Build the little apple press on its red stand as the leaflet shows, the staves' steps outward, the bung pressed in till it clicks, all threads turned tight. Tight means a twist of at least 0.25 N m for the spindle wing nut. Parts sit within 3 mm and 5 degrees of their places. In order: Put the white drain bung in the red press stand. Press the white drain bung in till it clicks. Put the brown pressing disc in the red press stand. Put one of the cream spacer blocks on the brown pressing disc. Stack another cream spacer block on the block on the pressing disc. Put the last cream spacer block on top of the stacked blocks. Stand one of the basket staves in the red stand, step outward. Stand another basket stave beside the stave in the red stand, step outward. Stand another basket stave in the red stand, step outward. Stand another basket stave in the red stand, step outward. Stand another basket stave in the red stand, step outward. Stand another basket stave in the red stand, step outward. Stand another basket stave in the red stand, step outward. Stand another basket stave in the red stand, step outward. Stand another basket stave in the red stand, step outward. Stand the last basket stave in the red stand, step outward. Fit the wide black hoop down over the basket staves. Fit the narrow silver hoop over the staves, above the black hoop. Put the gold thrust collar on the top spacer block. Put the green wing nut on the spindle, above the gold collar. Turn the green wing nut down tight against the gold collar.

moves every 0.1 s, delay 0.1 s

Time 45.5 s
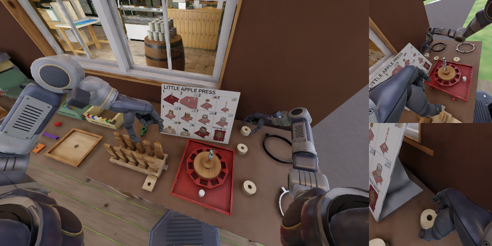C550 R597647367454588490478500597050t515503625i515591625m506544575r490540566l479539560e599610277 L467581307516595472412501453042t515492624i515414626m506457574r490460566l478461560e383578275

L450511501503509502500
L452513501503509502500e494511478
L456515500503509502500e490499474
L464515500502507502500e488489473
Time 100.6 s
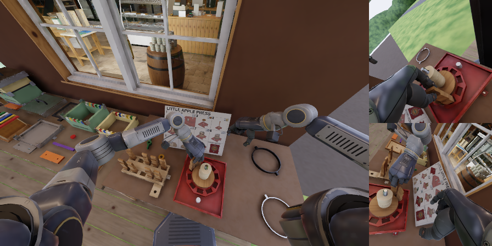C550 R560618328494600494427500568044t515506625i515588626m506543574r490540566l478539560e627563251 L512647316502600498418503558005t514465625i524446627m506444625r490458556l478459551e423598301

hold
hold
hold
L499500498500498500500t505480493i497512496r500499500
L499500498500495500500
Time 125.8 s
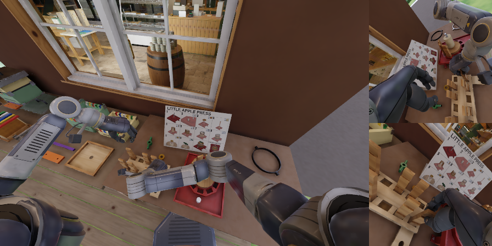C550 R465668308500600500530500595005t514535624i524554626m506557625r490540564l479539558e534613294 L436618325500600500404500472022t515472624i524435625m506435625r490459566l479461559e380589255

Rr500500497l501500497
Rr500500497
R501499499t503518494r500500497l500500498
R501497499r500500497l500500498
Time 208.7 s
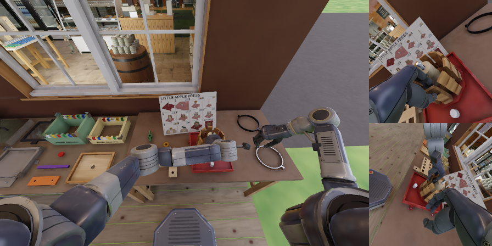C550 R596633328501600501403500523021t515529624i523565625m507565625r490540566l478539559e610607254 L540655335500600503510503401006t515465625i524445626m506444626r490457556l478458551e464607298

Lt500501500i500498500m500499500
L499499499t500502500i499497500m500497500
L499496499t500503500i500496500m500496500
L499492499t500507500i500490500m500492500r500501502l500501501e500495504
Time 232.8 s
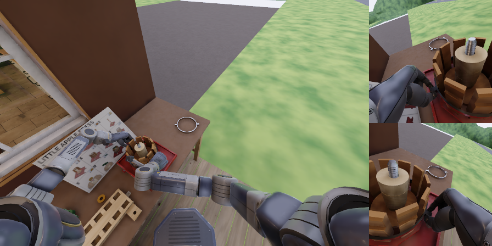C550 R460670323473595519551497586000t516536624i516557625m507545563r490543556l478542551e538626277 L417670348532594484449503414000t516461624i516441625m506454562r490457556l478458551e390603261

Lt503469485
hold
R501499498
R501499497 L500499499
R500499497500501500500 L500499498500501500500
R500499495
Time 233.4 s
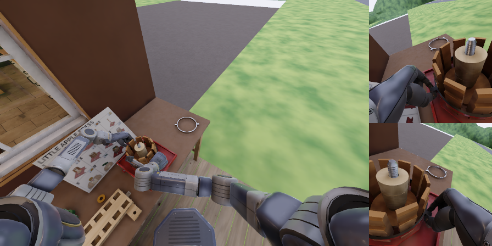C550 R460670322473594519552497586000t516536624i516557625m507545563r490543556l478542551e537626277 L417670348532593484449503414000t516461624i516441625m506454562r490457556l478458551e390603261

R499499495500501500500 L499499497500501500500
R499499495
hold
R500499496500500500500 L500499497
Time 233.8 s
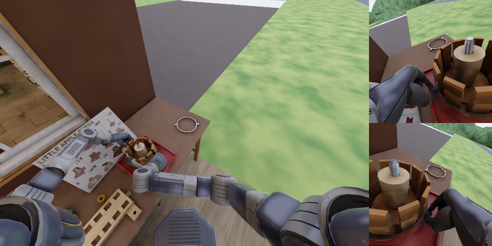C550 R459669321474595519553497585000t516536624i516557625m507545563r490543556l478542551e536626277 L417670347532593484447503415000t516461624i516441625m506454562r490457556l478458551e389603260

hold
hold
R501499498
hold
hold
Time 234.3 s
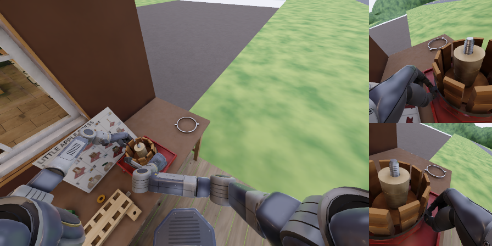C550 R459669321474595519553497585000t515536624i516557625m507545563r490543556l478542551e536626277 L417670347532593484448503415000t515461624i516441625m506454562r490457556l478458551e389603260

Rt502530486
R501499499
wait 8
Rt501516494i503483493 L500500498t501484494i503518493
R501500497t500499500i500499500 Lt500499500i500501500
R500501496t500499500i500501500 Lt500501500i500499500
Rt500497500i500502500 Lt500503500i500498500
R501500498t500496500i500502499 Lt500504499i500497499
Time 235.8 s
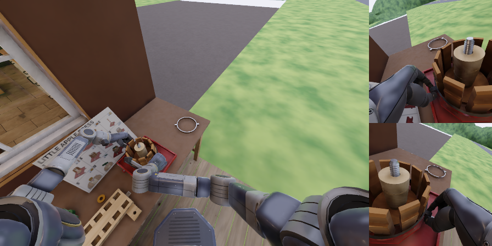C550 R459670321474595520553497585003t515535624i516560626m507545563r490543556l478542551e536626277 L417670347532593484448503415002t515463624i515438626m506454562r490457556l478458551e389603260

Rt500492500i500506499m500500502r500499502l500499501 Lt500510500i500493500m500500502r500501502l500501501
Ri499507499m500500504r500498504l501498505 L501499499500501500500t500509500i500492499m500502506r500500504l501503503
Ri499506500m500498505r500499503l500499503 Li500496500m500501504r500501504l500501504
Ri500502500m500499508r500499506l501498504 Lt500503500i500501500m500501508r500503504l500501503
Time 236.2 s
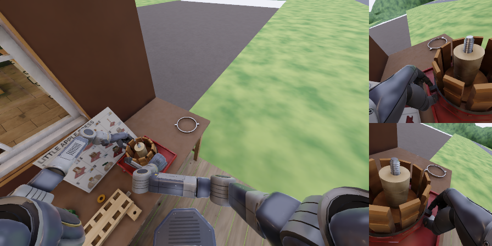C550 R459670321474595519553497585013t515528624i515567625m507545566r490541559l478541554e536626277 L417670347532593484447503415014t515472624i515430625m506456566r490457559l478460553e390603261

Rt500499501l501498503 Lr500502504l500499504
Rm500500505r500499505l501499504 Lm500500502r500501505l501501504
Rr500500502l500500502 Lm500500502l501501504
Rr500500502l500500502
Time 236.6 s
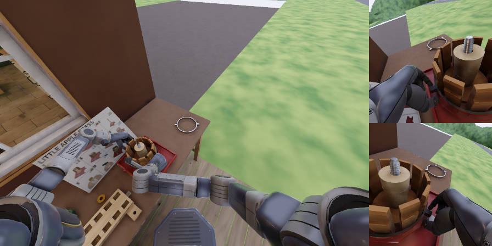C550 R459670321474595519553497585015t515526625i516568625m507543573r490540565l479539558e536626277 L417670347532593484447503415015t515473624i516432625m506456572r490460564l479461558e390603261

Lr500500501
R501496499 L501496499m500500501
R501491499 L501491499
R501487499 L501487499
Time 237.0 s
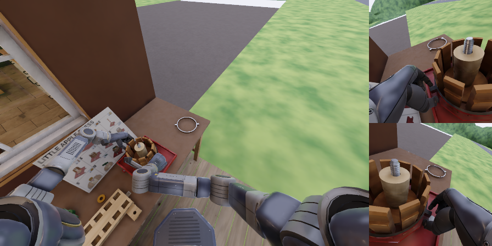C550 R459668321474595519553497585015t515526625i516568625m507543574r490540566l479539560e536626277 L417668347532593484447503415014t515473624i516432625m507457574r490460566l479461560e389603261

R501485499 L501484499
R501488499 L501487499
R501494499 L501493499
hold
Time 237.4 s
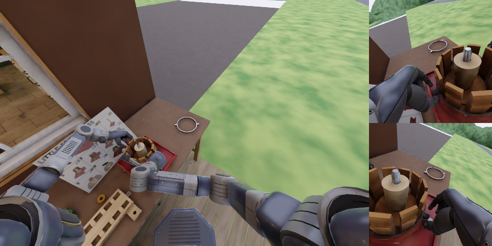C550 R459663321474595519553497585015t515526625i516568625m507543574r490540566l479539560e536625278 L417664347532593484447503415014t515473624i516432625m507457574r490460566l479461560e388601260

hold
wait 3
L501500499
hold
hold
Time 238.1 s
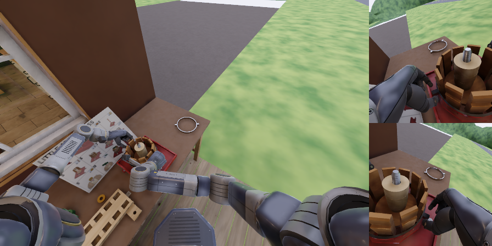C550 R459663321474595519553497585015t515526625i516568625m507543574r490540566l479539560e536625278 L417664347532593484447503415014t515473624i516432625m507457574r490460566l479461560e388601260

hold
R501501499500501502500t500506500i500497501 L503500499499501502500t500496500i500504500
R502503499499502503500 L503502499
R502507499t500506500i500496500 L503506500499501502500t500496500i500505500
R501511499t500505500i500494500 L502511499t500497500i500505500
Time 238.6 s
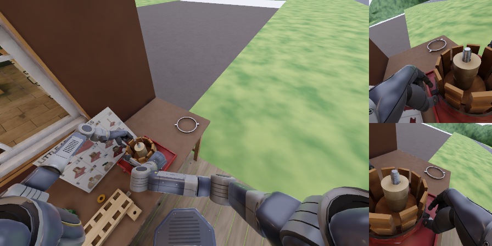C550 R459665321472594519554500584008t515531625i516566626m507543574r490540566l479539560e536626277 L417665347530594482446501416009t515470624i516435625m507457574r490460566l479461560e388601261

R501511499t500505500i500494500 L501511499t500497500i500505500
R501508499t499505500i500494500 L501507499t499497500i500505500
Rt500506499i500499499 L501503499t500497500i500500499
Rt500502499i501496499 Lt500496500i500499499
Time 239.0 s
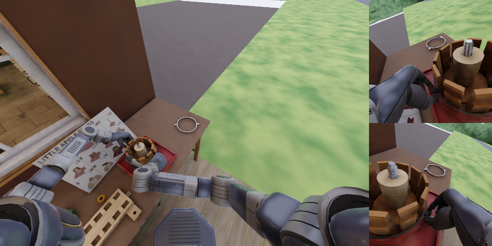C550 R459669321472594519555500584001t515536625i515561626m507543574r490540566l479539560e536626276 L417669347529594482445500416004t515467624i515439626m507457574r490460566l479461560e390603262

R501500499t502513495i503484495m500500499r500500499l500501499 Lt500496500i500499500
Rt503524489i505472488m500500497r500500497l501500497 Lt500496500i500499500
Rt504532484i507465482l501500497 L501499499t500496500
Rm500500497r500500497l501501497 Lt501496498i501506498
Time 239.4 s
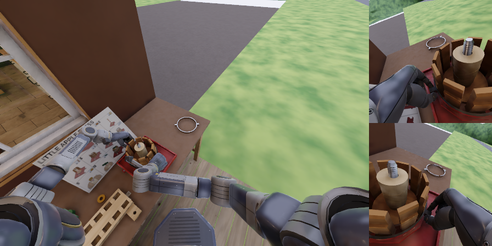C550 R459669321472594519554499584000t516538624i516559626m507543572r490540564l479539558e537626276 L417669347529594482446500416001t515463624i516438625m507456574r490460566l479461560e390603262

Rm500500497r500500497l501501497 Lt502484494i503519494m500500498r500500498l500499498
Ri507467483m500500497r500500497 Lt503473487i505529487m500500497r500500497l501500497
Rm500500497r500500497l500500498 L501499499t504470485i506531485m500500497r500500497l501500497
Lm500500497r500500497l501500497
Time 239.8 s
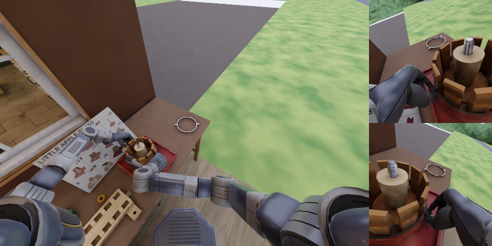C550 R459669321472594519555499584000t515538624i516558626m507544568r490540561l479540554e537626276 L417669347529594482446500416000t516461624i516440625m507456572r490460564l479461557e390603262

Rm500500497r500501497l500500498 Lm500500497r500500497
Lm500500497r500500497l500500498
R501498499m500500497r500501498l500501498 L501498499m500500497r500500497l500500498
R501497500499500501500 L501497499499500501500
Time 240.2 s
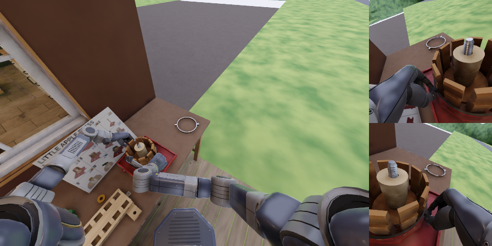C550 R459669321472594519555499584000t515538624i516559626m507544565r490541558l479540552e537626276 L417669347529594482446500416000t515461624i516441625m507456568r490460560l479461554e390603262

R502497501 L501496500t504470485m500500497r500499497l500499498e498495503
R502497501500499501500m500501499r500501499l500501499 L501496500500499500500e498496502
R502497501 Lm500500497
L501498499m500499498r499499499l500499499
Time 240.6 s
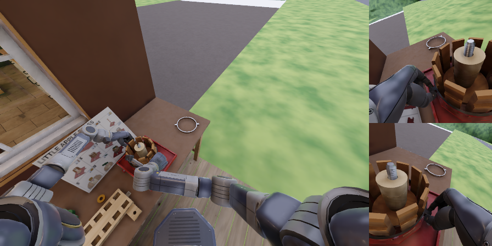C550 R460668321471594518554501584000t515538624i516559626m507544563r490542556l478541551e537627276 L418669348529594481446500416000t515461624i516440625m507456565r491459557l479460552e389601262

hold
hold
R501500499501500499500 L501499499501500500500r500498499l500499499
R501500499502500498500 L501499499502500499500
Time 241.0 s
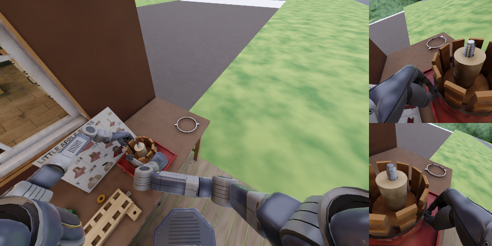C550 R460668322471594518554500584000t515538624i516558626m507545563r490542556l478542551e537627276 L418669348529594482446500416000t515461624i516440625m507455563r490458556l478458551e389602262

R501499499502500499500 L501499499502500499500
R501499499502499499500 L500500498502499499500
R502500502501496499500 L499499496501496499500
R503499504500494500500 L499498495500494499500
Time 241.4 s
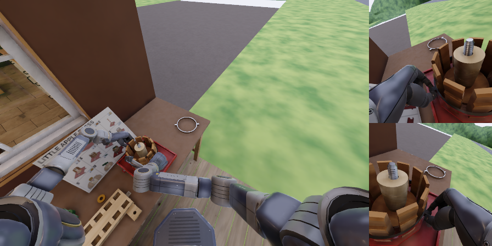C550 R460669322473594520552497586000t515538624i516559626m507545563r490542556l478542551e538627276 L417669347531594485449503414000t515461624i516440625m507455563r490457556l478458551e389603260

R501498499500500501500 L501498499500500500500
R498499493501507500500 L504499504500508501500
R497500493501507500500 L504499505500508500500
R499500496500504500500 L504499502
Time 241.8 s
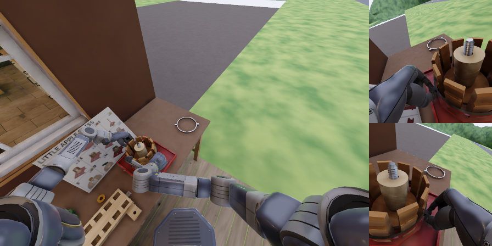C550 R459669321473594522556497583000t515538624i516559626m507545563r490542556l478542551e536626276 L418669348530594483444503417000t515461624i516441625m507455563r490457556l478458551e390603263

R503499500500498500500 L501499497501498500500
R505500503500494500500 L499499494501494500500
R503500502 L500499496500497500500
R500500498500501500500 L501500499500501501500
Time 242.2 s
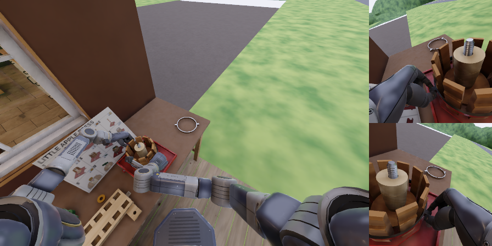C550 R460669322473594520552497585000t515538624i516559626m507545563r490542556l478542551e537627276 L417669348531594484447503415000t515461624i516440625m507455563r490457556l478458551e390604261

L501500501
L501500500500501500500
hold
hold
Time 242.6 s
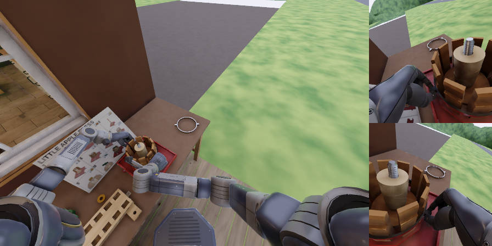C550 R460669322473594521554497584000t515538624i516559626m507545563r490542556l478542551e537626276 L418670348531594484446503416000t515461624i516441625m507455563r490457556l478458551e390604261

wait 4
Rt503526488i505473487r499501500 Lt503476489i505524489
Rt501510497i502489497r500501500 Lt501490497i502510497
Rt500499500i500501500r500499500 Lt500501500i500499500
Rt500498500i499502500r500499500 Lt500502500i500498500
Rt500497500i499503500 Lt500503500i500497500
Rt500496500i499503500 Lt500504500i500497500
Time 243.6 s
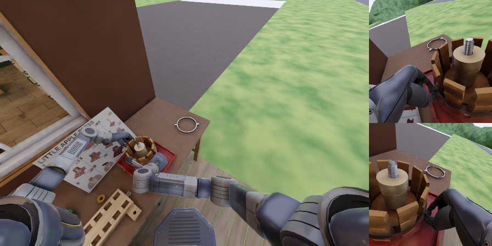C550 R460669322473594521554497584002t515536624i515561626m507545563r490542556l478542551e536626276 L418670348531594484446503416002t515463624i516438625m507455563r490457556l478458551e390604261

Rt500491500i500507499m500499504r500498502l500499501 Lt500510500i500493500m500499503r500501502l500501501
Ri500505499r500499506l501498505 Li499496500m500500505r500502506l501502505
Rm500498505l500499504 Lm499500506r500501504l500502504
Rm499500506r500500504l501499506 Lm499500506r500503504l501502506
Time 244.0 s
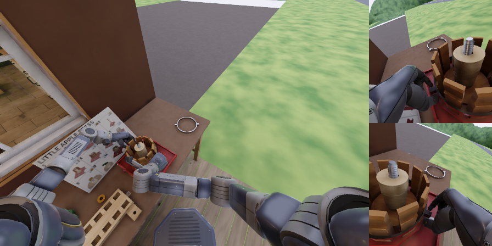C550 R460669322473594521554497584013t515528624i515567625m507544567r490540560l478540554e537626276 L418670348531594484446503416014t515472624i515432625m507455567r490459560l478460554e390604261

Rr500500502 Lm500500502r500502504
Rm500501504r500500502l501499504 Li500501500m500500502l501500504
Rm500500502r500500502l500500502 Lm500500502l500500502
Ri500499500m500500502r500500502l500500501 Lr500500502
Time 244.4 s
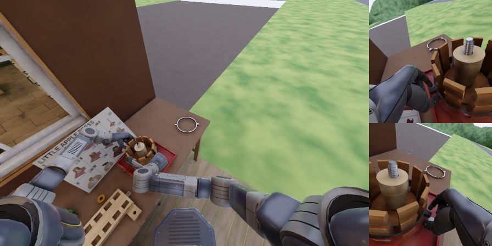C550 R460669322473594521554497584014t515527624i515568625m506543573r490540564l479539559e537626276 L418670348531594484446503416015t515474624i515432625m506455572r490461564l479461559e390604261

R501499499r500500502 L501498499m500500502r500499501
R501495499 L501494499r500499501
R501489499 L500489499m500501501r500499501e495493500
R501486500 L501486499m500501501
R501485499 L501485499
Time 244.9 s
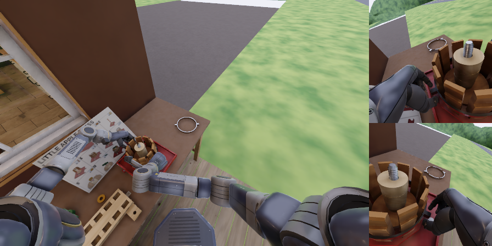C550 R460666322473594521554497584014t515527624i515567625m506543574r490540566l479539559e536626277 L417667348530594484446503416015t515474624i515433625m506456573r490460566l479461559e388601261

R501490499 L501490499m500500501
R501496499
L501498499
hold
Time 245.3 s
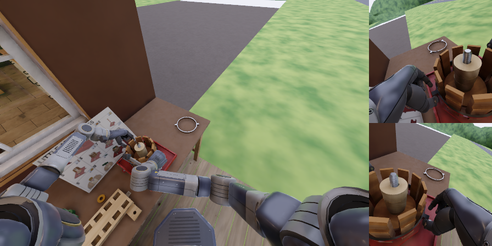C550 R460663322473594521554497584014t515527624i515567625m506543574r490540566l479539559e536626277 L418663348531594484446503416014t515474624i515433625m506456574r490460566l479461559e388601260

L501499499
hold
R501498499e500497504 L501498499
R501494499 L501494499
R501488500 L501488499
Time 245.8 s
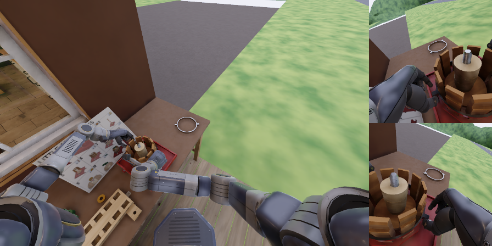C550 R460662322473594521554497584014t515527624i515567625m506543574r490540566l479539559e536625278 L418663348531594484446503416014t515474624i515433625m506456574r490460566l479461559e387600260

R501481499 L501481499
R501474499 L501474499
R501469499 L501468498e491485499
R501468499 L501467498e490483500
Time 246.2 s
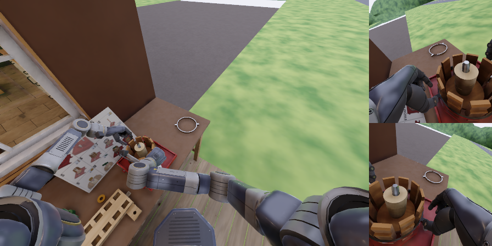C550 R460651322473594521554497584014t515527624i515567625m506543574r490540566l479539559e535624280 L418652348530594484446503416014t515474624i515433625m506456574r490460566l479461559e384596259

R501471499 L501471499
R501478500 L501478499
R501485500 L501485499
R501491499 L502490499
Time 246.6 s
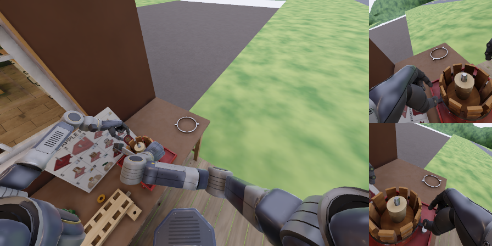C550 R460641322473594521554497584014t515527624i515567625m506543574r490540566l479539559e532621283 L418642348530594484446503416014t515474624i515433625m506456574r490460566l479461559e382591259

hold
L501499499
hold
hold
L501499499 B501498502
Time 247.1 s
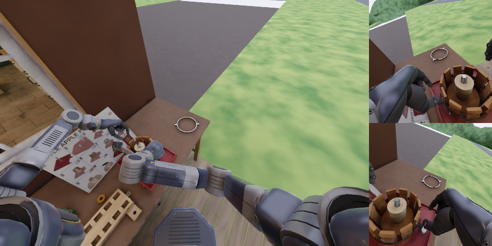C550 R460640322473594521554497584014t515527624i515567625m506543574r490540566l479539559e532621283 L418641348531594484446503416014t515474624i515433625m506456574r490460566l479461559e382591259

B505493508
B512486518
B519478527
B524471536
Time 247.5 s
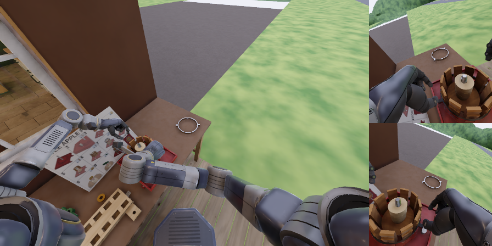C549 R460640323473594521554496584014t515527624i515567625m506543574r490540566l479539559e534621286 L418641349531594484446504416014t515474624i515433625m506456574r490460566l479461559e384591260

B529464544
B534459551
B539456556
B541453559
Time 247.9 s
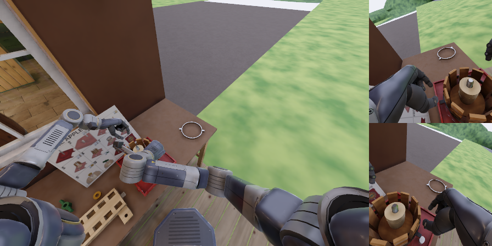C549 R460640322473594521554497584014t515527624i515567625m506543574r490540566l479539559e533621287 L418641348530594484446503416014t515474624i515433625m506456574r490460566l479461559e384591259

B543451562
B543451563
B543452562
B541453560
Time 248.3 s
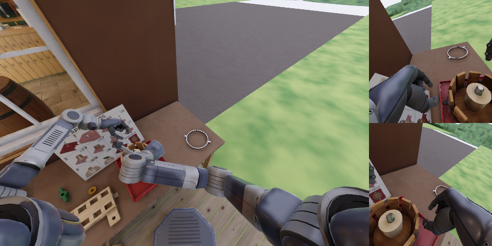C550 R460640322473594521554497584014t515527624i515567625m506543574r490540566l479539559e533621286 L417641348530594484446503416014t515474624i515433625m506456574r490460566l479461559e383591258

B539455557
B535459551
B530465544
B524471537
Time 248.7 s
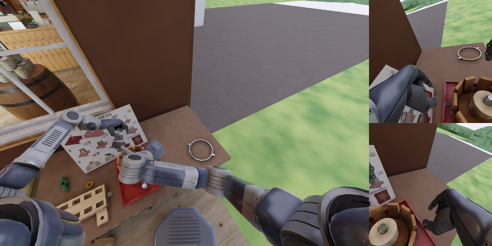C550 R459640322473594521554497584014t515527624i515567625m506543574r490540566l479539559e532621285 L417641348530594484446503416014t515474624i515433625m506456574r490460566l479461559e382591258

B519477529
B513484520
B506492510
hold
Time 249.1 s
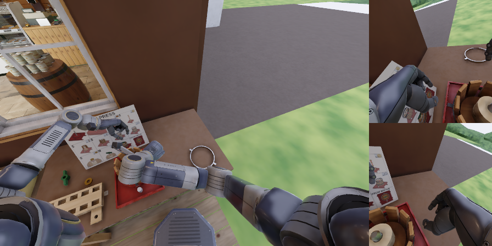C550 R459640321473594521554497584014t515527624i515567625m506543574r490540566l479539559e531621283 L417641347530594484446503416014t515474624i515433625m506456574r490460566l479461559e381591257

hold
R503501499500497500500t500496500i500503500 Lt500504500i500497500
R508503501499493499500 L502500500
R515506503499489498500 L508501501i500497500
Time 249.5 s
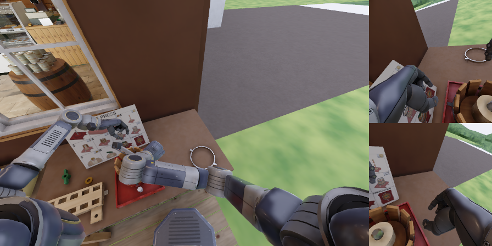C549 R461641322473594520551497586017t515525624i515569625m506543574r490540566l479539559e535622283 L418641348531594484446503416017t515476624i515431625m506456574r490460566l479461559e383591259

R520509502499484498500 L513504501
R524511501498478497500 L519508500501500501500
R526513501498474496500 L525511500
R528514501499472496500 L533515500501500502500e505506508
